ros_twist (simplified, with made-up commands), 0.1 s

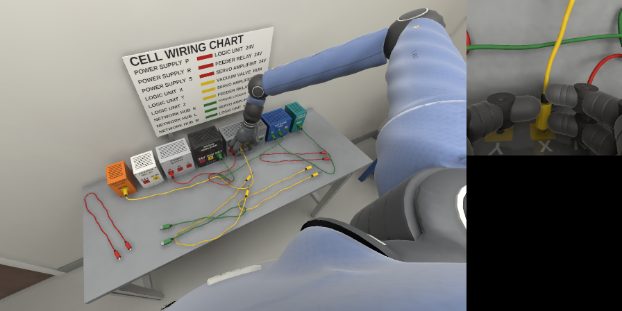R 674 -355 51, 2 16 -99, -3 99 16, 4, tips 0 -15 159, 15 10 161, -15 14 161. Base. Head -26 52. Camera 123 -41 823, 56 -27 -79, -44 -90 0

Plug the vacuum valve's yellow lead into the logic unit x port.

twist: {linear: {x: 0.033, y: 0.001, z: -0.001}, angular: {x: -0.01, y: -0.02, z: 0.01}}
gripper: {position: 0.000}
thumb: {thumb_x: 0.000, thumb_y: 0.000, thumb_z: 0.000}
index: {index_x: 0.000, index_y: 0.000, index_z: 0.000}
middle: {middle_x: 0.000, middle_y: 0.000, middle_z: 0.000}
cmd_vel: {linear: {x: 0.000, y: 0.000}, angular: {z: 0.00}}
head: {pan: 0.00, tilt: 0.00}
